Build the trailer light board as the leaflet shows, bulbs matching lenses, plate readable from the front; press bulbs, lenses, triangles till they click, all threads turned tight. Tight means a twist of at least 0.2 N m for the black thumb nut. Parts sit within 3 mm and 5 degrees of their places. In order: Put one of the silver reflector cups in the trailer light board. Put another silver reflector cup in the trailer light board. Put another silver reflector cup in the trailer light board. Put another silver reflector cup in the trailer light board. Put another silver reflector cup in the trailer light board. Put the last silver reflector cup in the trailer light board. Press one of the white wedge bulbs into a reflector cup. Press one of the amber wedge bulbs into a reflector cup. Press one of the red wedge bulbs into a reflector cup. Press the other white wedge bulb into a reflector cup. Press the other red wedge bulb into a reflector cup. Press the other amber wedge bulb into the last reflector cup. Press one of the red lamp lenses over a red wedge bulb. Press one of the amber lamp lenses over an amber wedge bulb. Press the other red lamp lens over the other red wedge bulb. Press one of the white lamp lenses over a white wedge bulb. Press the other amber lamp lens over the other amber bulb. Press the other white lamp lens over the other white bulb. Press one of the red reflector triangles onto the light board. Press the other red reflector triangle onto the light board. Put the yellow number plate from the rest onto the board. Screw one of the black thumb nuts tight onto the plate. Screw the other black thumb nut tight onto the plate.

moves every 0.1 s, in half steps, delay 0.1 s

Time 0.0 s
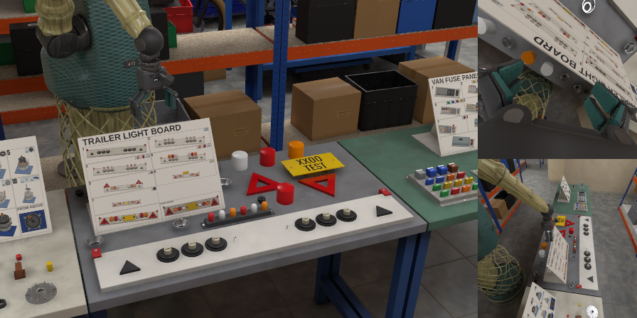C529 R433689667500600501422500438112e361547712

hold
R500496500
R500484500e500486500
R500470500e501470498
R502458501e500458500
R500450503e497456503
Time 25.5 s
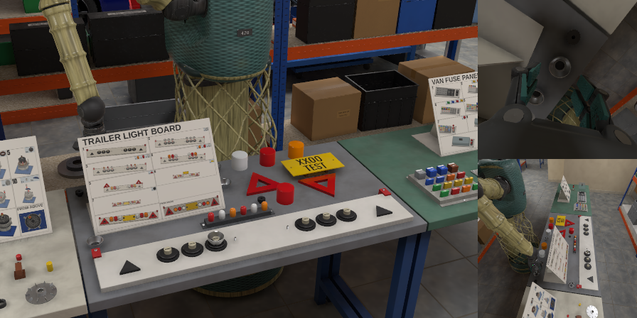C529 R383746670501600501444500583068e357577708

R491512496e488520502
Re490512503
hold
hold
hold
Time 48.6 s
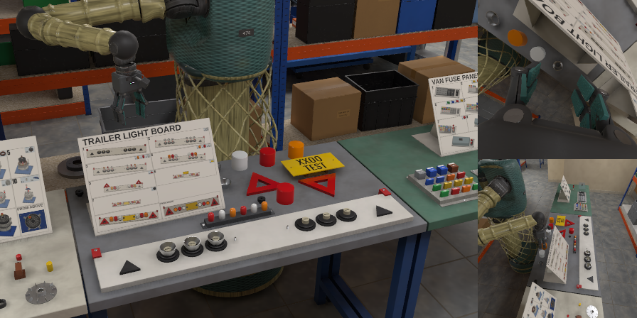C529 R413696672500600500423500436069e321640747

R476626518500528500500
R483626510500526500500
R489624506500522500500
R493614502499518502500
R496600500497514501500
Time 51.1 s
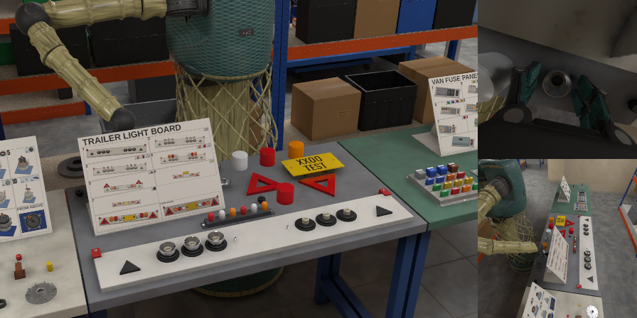C529 R406758674500600500406500465068e326634734

hold
hold
R500496500
R502482501
R506464502500498500500
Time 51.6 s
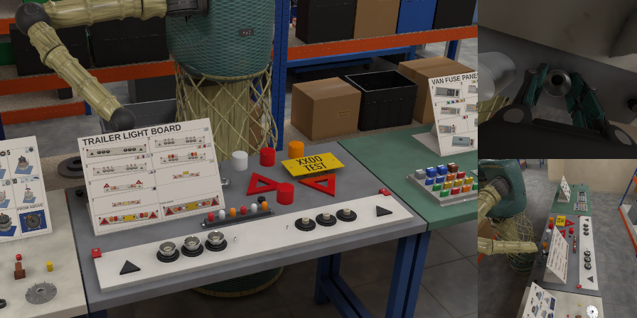C529 R406757674500600500406500465044e326634734

R519444507500492500500
R538434513500486500500
R567436522499480502500
R593446531502474501500
R610462537502472501500
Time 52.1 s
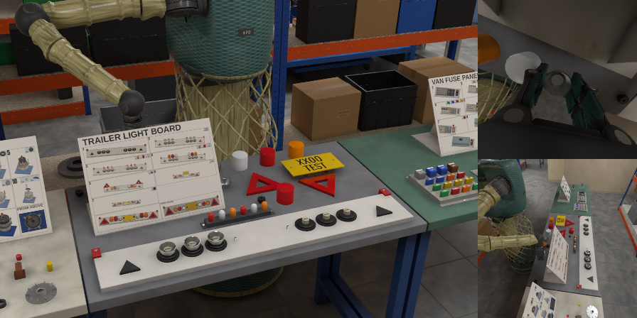C529 R417742678500600499411500454044e324635738

R619476541500472500500
R619488541501472498500
R616494539503472499500e591448373
R615500537503474499500e602464377
R613504534501474498500
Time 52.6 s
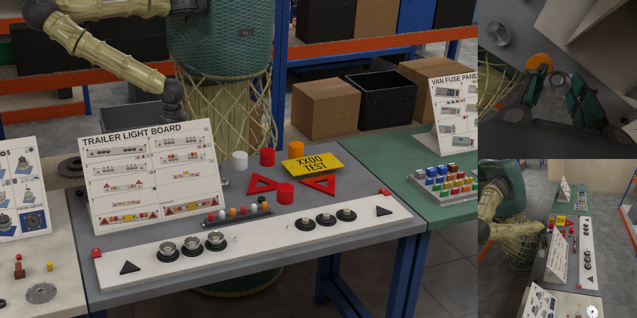C529 R448737689499600500427499432044e343621707

R614504528501474498500
R617504520501472498500e629480396
R622506512501470498500e636490406
R626506496501468498500e638492417
R627504479501466498500e639488430
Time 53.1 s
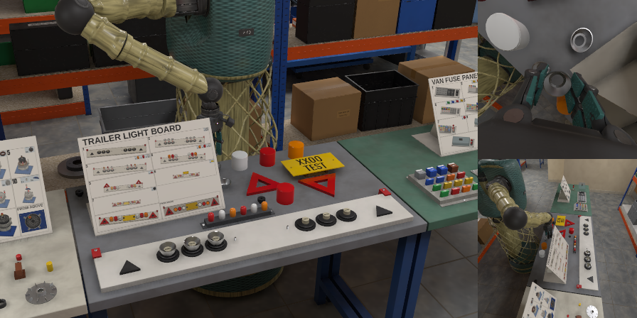C529 R480739694499600500447499415044e378614677

R625502461501466498500e634492445
R619502444501466498500e618492458
R609502427499468497500e604492470
R598500414499468497500e588496479
R590500404499470497500e573502484
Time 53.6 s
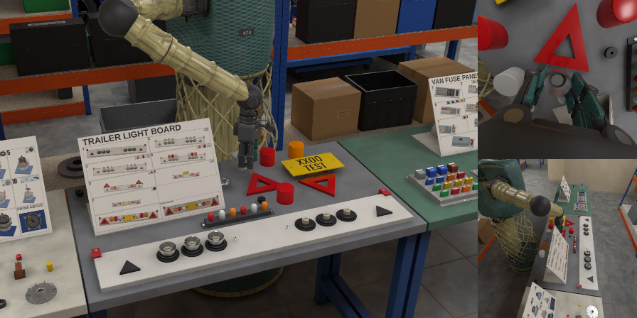C529 R511740680499600500476500403044e413612663

R582498397499472497500e565506487
R571498391498472499500e556510490
R566498386498474499500e553520491
R565500386498476499500e555524492
R565500386496474499500e559524493
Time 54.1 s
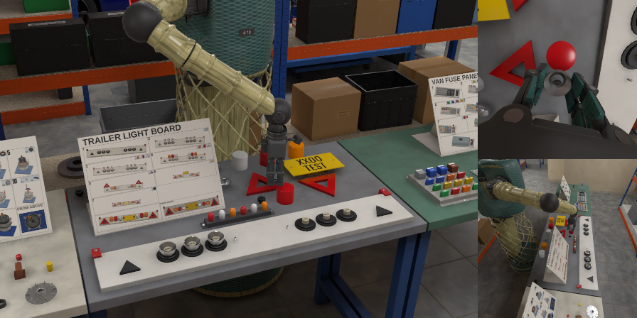C529 R532739651499600501503501400044e431615660

R560504386496474499500e561534494
R556506391498476499500e560538496
R552508402498478499500e559540498
R546512417496480499500e554538500
R537516435496482499500
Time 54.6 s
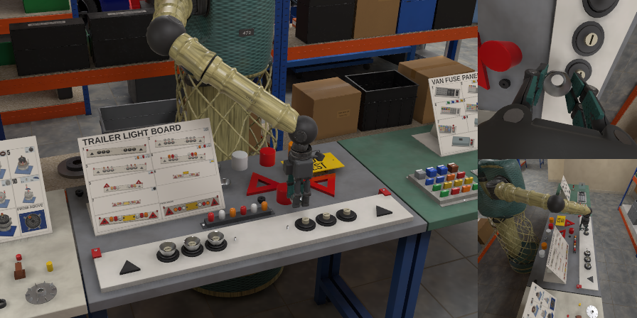C529 R548741623500600501526502403044e448624659

R525518454496486499500
R513516473498492499500
R504514489498496499500
R501508496498498499500
hold
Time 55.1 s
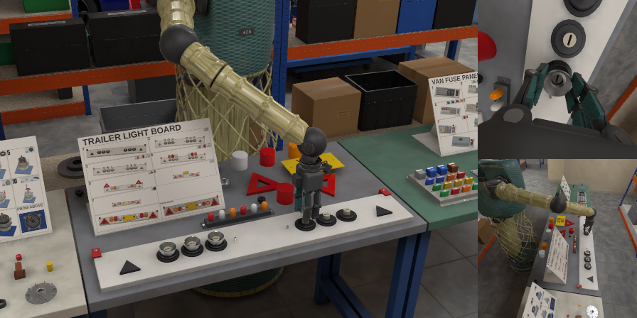C529 R553745614500600500535500406044e457631659

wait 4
R498500499
hold
hold
hold
R499508502
R499516502
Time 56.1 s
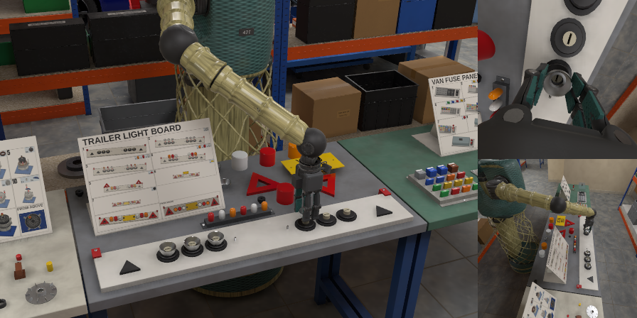C529 R552745614500600500535500406044e457631659

R500520500
R500520500
R499518502e500518500
R499514502
R500508500
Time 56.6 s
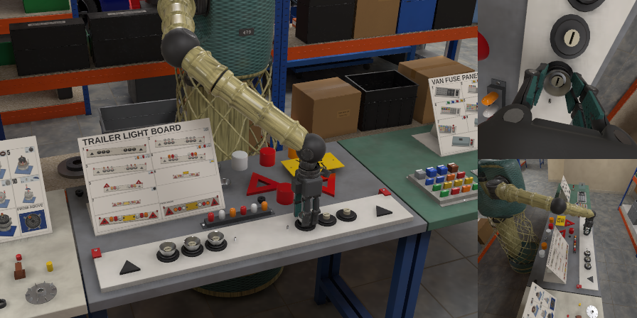C529 R552750614500600500535500406044e458634659

hold
hold
R500502500
R500500500500500500524
hold
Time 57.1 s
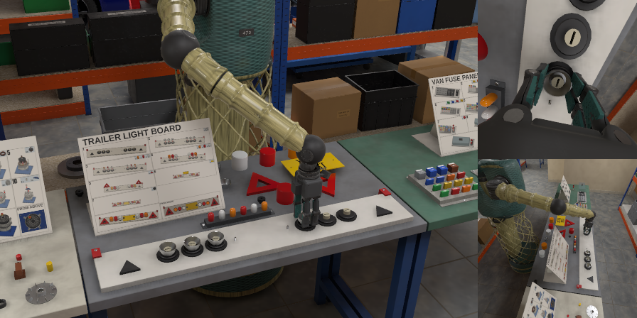C529 R552751614500600500535500406044e458635659

hold
hold
R500496500
R499484502
R498468506
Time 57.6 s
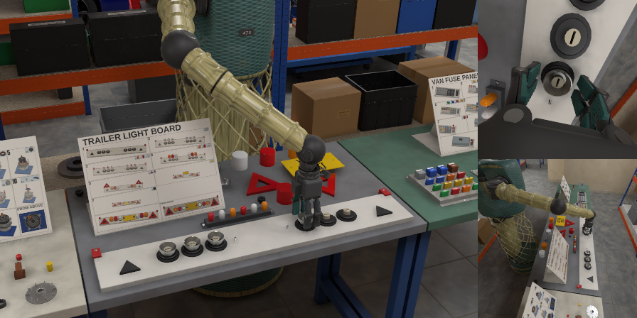C529 R552751614500600500535500406068e458635659

R491460522
R482462545e465464497
R471468573e447458498
R459474593e440454500
R452478610e439456502
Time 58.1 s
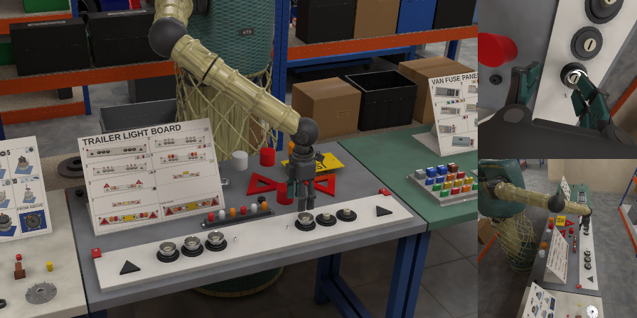C529 R547741626500600499535499406068e449625659

R451482618e440460504
R450488622e444464506
R446492621e450474506
R440494618e448474507
R438498618e450480508
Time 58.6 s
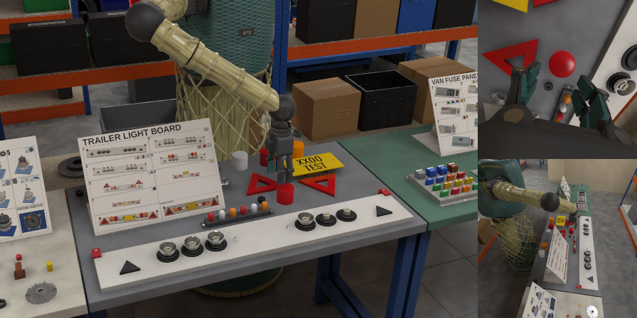C529 R532737658500600499535499406068e433614660

R431500615e453486509
R426502611e449492510
R417506601e442500511
R407510592e432506514
R397518582e422512518
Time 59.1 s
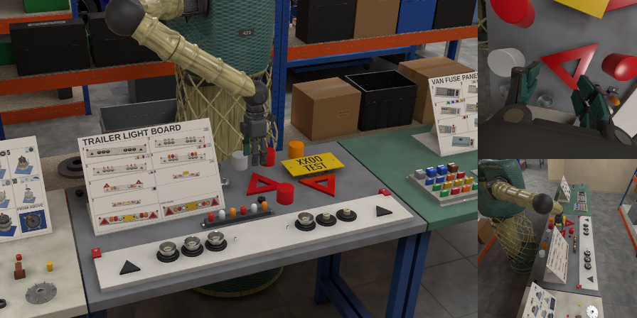C529 R512738687501600499535499406068e418611662

R394522568e413518524
R401526555e414524526
R412530543e425526526
R431532528e442524522
R448530516
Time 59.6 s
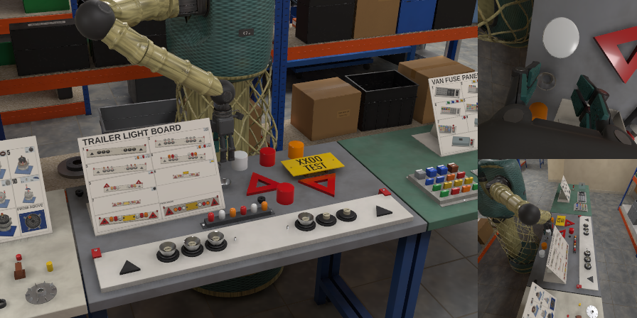C529 R485745703501600500535499406068e395616669

R467524506
R482518502
R492510499
hold
hold
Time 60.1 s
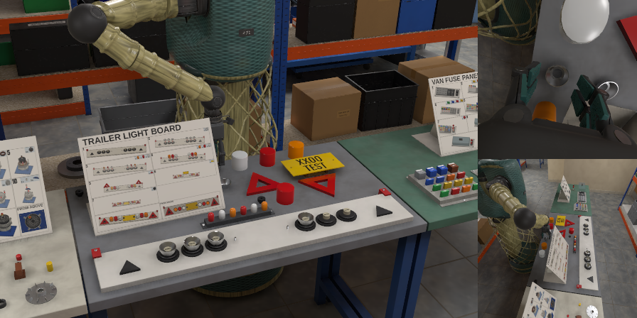C529 R479750704500600500535500406068e388619672

R504498501
R504500501
R502512501
R501524503
R501532503
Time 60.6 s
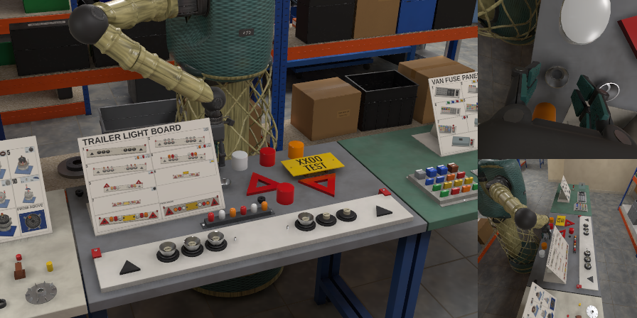C529 R479751704500600500535500406068e389620671

R502532501500498500500e509526495
R500526500
R500514500
R500506500
hold
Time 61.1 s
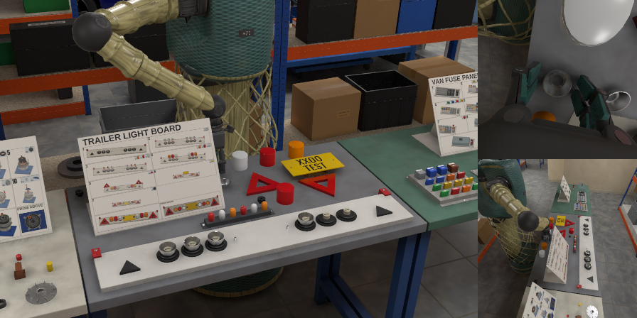C529 R479758704500600500535500406068e392625670

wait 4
R501500503
hold
hold
hold
R502498501500500500467
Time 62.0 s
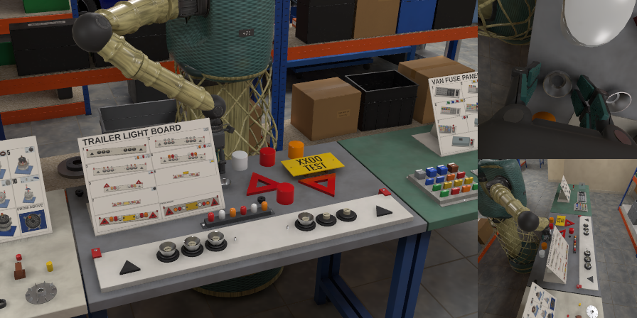C529 R479758704500600500535500406068e392625670

hold
hold
R500500500
hold
hold
R502492501
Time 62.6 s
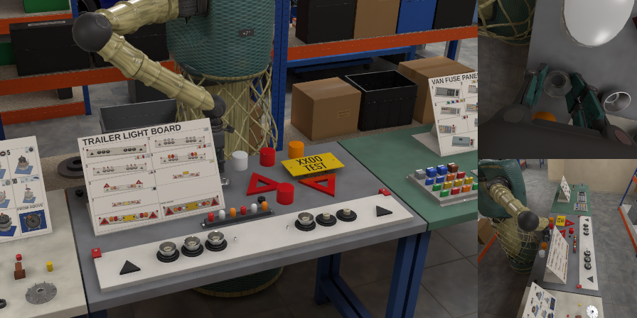C529 R479758704500600500535500406045e392625670

R502474501
R512452496
R527436491e504456500
R552434482e534456490
R580442471e563458477
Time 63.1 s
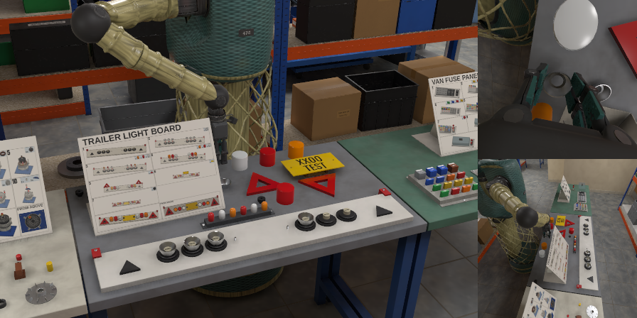C529 R483747703500600500535500406045e392619670

R604454461e594466470
R616468458e601476469
R619480455e605488473
R618486448e601494478
R616490441e597498483
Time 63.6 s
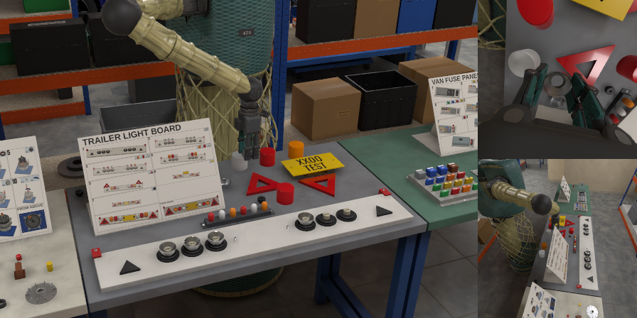C529 R512737691499600500536501407045e416611663

R613494433e587506487
R607496426e581512491
R601498419e576518493
R597500413e569518495
R593504408e568526497
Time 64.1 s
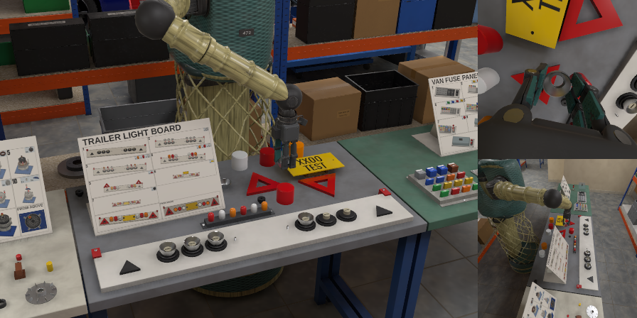C529 R542736672499600501536501407045e441612660

R590504404e569526499
R586508403e568532501
R586510403e569538504
R583514404e577546507
R579518409e582546511
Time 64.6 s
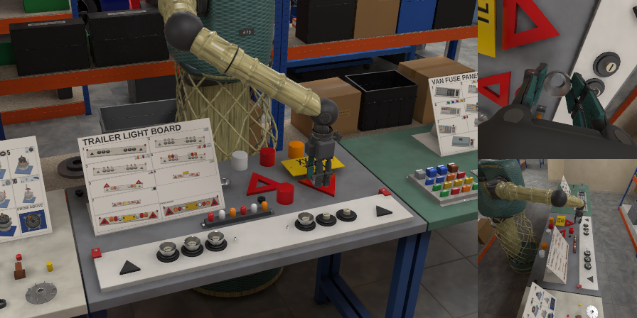C529 R567737646500600502536502407045e461621660

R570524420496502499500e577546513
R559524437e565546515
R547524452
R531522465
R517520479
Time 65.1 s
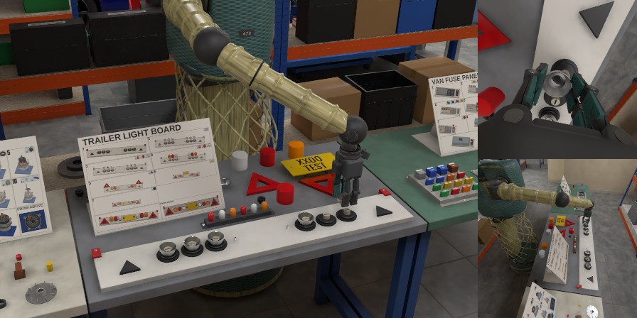C529 R585743629500600501535501406045e481634664

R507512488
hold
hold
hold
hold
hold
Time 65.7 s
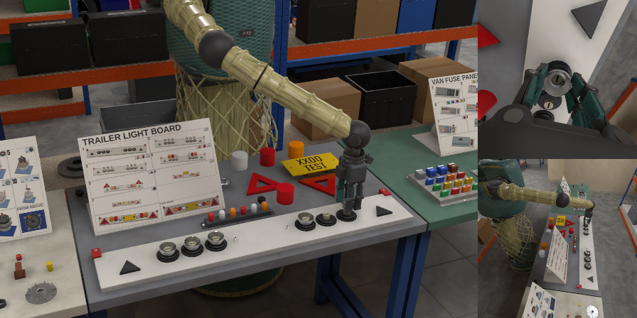C529 R586745627500600500535500406044e485637665

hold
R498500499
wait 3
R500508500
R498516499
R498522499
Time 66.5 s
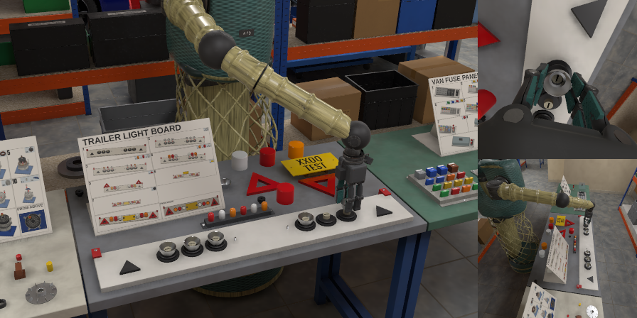C529 R586746627500600500535500406044e485637665

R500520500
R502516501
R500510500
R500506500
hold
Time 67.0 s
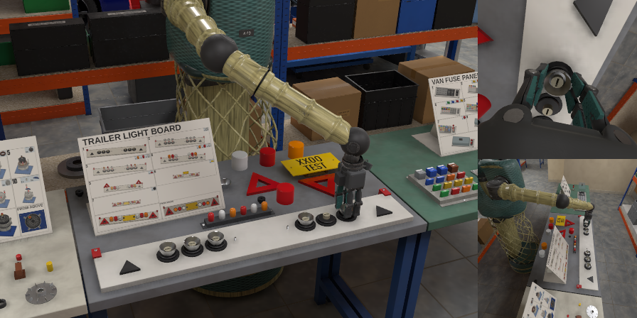C529 R586751626500600500535500406044e486640666

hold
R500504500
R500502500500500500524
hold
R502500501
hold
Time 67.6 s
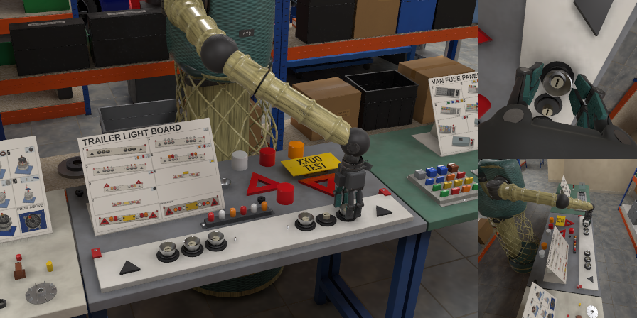C529 R586751626500600500535500406068e486640666

R500494500
R500482500e490492498
R497468503500502500500e485484494
R483458510502506501500
R465456523501510503496
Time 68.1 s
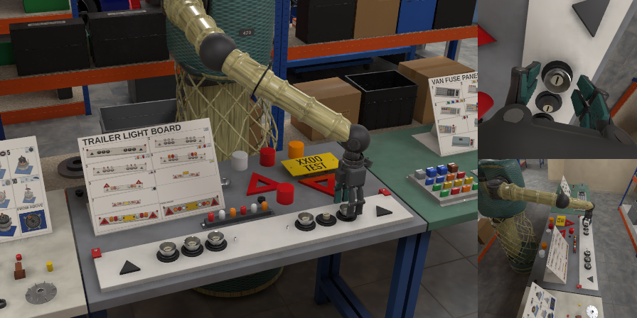C529 R586747626500600500534500406068e485638665

R440460537500516504500
R418468549502522505500
R405476561504524506500e408454483
R398484567506526507500e406462487
R397490571505526509500e415458492
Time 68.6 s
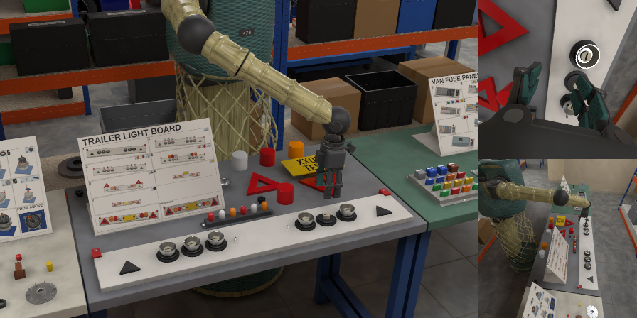C529 R568738637497600501518501402064e467623661

R398494574503526508500e424462496
R400498579503526508500e427464499
R399500581505526509500e426474501
R400500579503526510500e432476503
R401506581503526510500e436480505
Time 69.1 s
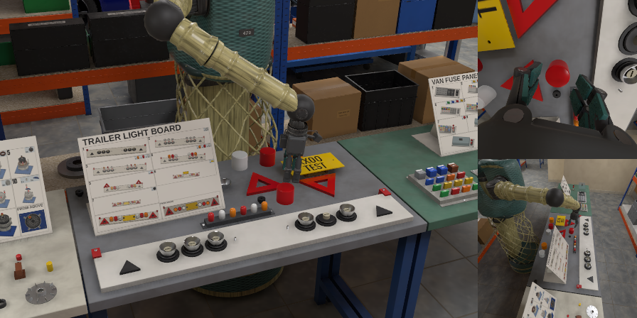C529 R540736658492600504493504400064e445613660

R401510577503526510500e439484506
R398514572503528510500e437490507
R394522557501526509500e430498509
R391528541501524509500e429504511
R399532522501522509500e435510511
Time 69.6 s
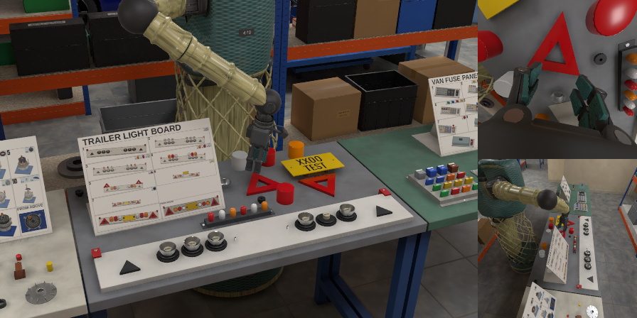C529 R512739677486599507469502405064e426609661

R414534505502518507500e444514510
R434532493500512504500e451514509
R451526489500508504500e467514506
R468518489
R480510492499502502500
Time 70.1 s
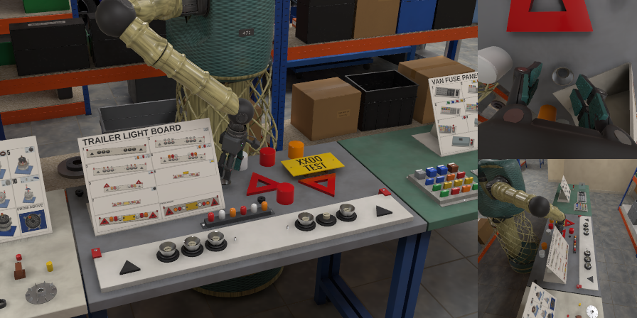C529 R491747678482598510455501411064e411612664

R491504496499502502500
hold
hold
hold
hold
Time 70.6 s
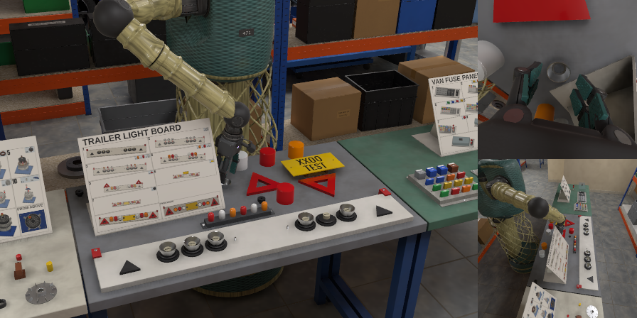C529 R488749677481598510454500411064e410613664

R503498503
hold
R502500501
hold
hold
R501512498
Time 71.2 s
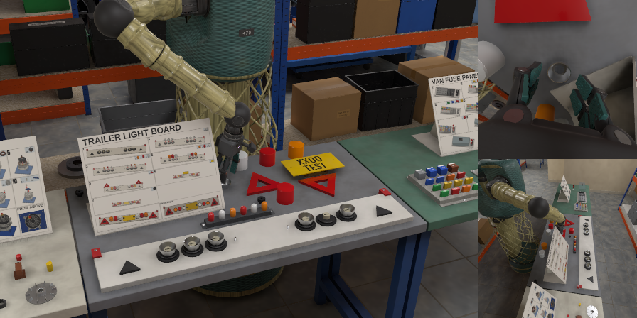C529 R489749677481598510454500411064e410613664

R501524498
R501532498
R501534498e504522495
R500526500e503524497
R500516500e501512498
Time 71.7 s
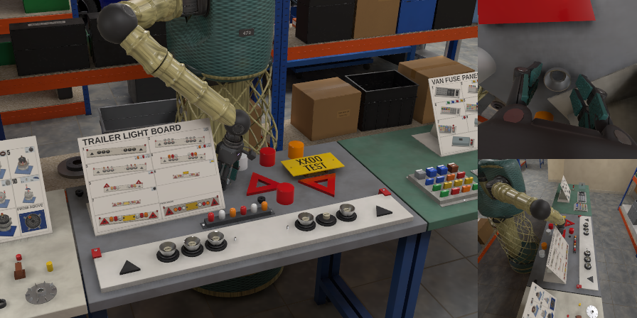C529 R488756676481598510454500411064e412617663

R502506501
hold
hold
hold
R500500500500500500471
hold
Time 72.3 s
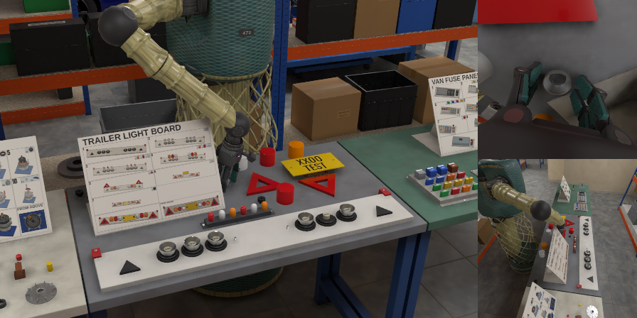C529 R489758676481598510454500411064e413618663

hold
hold
R501496503
R504486501
R512474503500496500500
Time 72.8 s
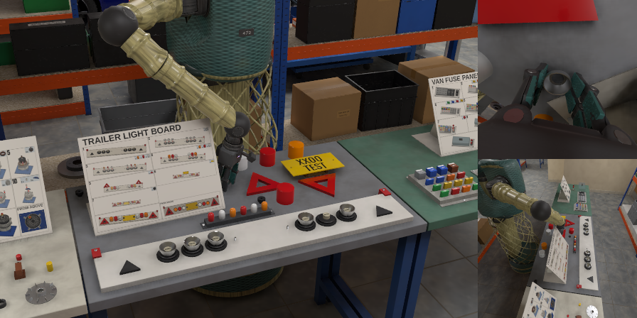C529 R489758676481598510454500411046e413618663

R534466507501492498500
R558462512501486498500e542482493
R580458515500482500500e565484489
R597454515498478499500e580480489
R605456501498474499500e588480490
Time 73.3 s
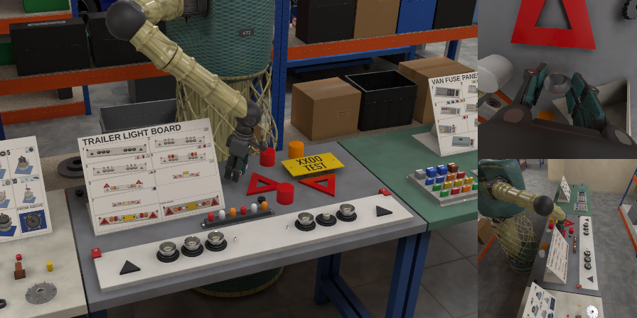C529 R500748679481598508463501407046e421613662

R604462481501474498500e587484493
R603468451501472498500e577488496
R600474426499468497500e572496498
R593480408498468499500e567506499
R584486398498470499500e558512499
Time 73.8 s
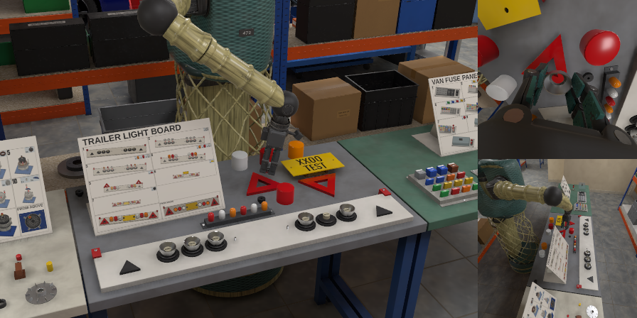C529 R529738670481598503489501401046e444610660

R577490393498472499500e554522500
R574496389498472499500e558526501
R572502389497472501500e565530504
R574508394496472500500e575538506
R571518408496476500500e574542510
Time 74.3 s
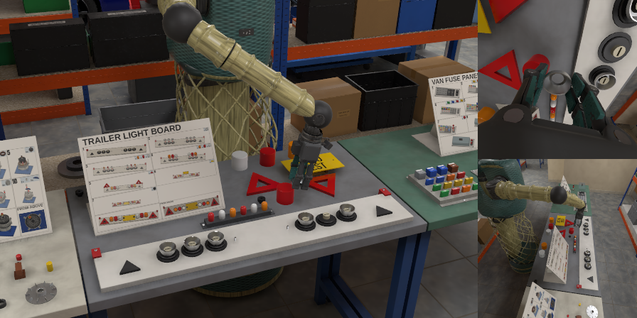C529 R551736641480598498516502401046e462616660

R564526424496480499500e569550510
R553530443496484499500
R541528460496488500500
R529524477
R515516489498496499500
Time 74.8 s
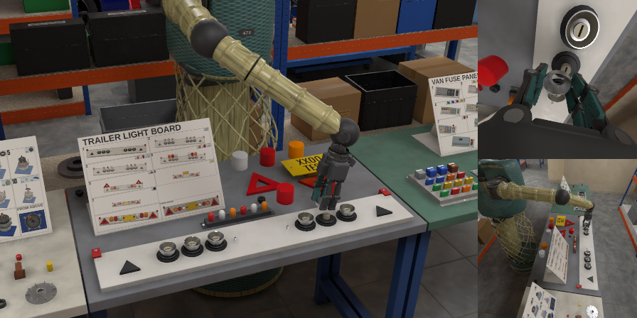C529 R567743622480598494534501406046e480629664

R504510495
hold
hold
hold
R500508500
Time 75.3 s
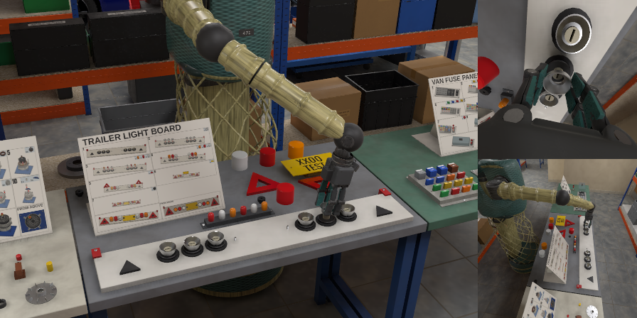C529 R570745620481598493535500406046e483631665

R498516499
R497520501
R499520502
R500518500e502518501
R500514500e500518500
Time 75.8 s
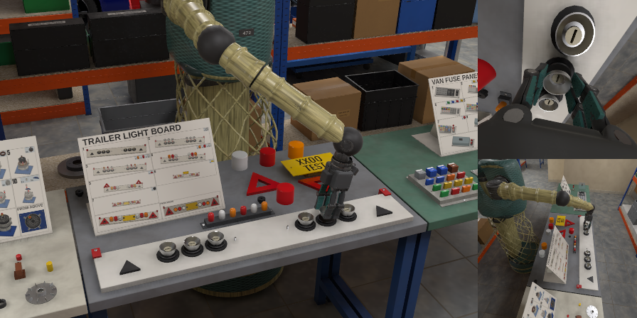C529 R569749620481598493535500406046e484633665

R500508500
hold
hold
R500502500500500500523
hold
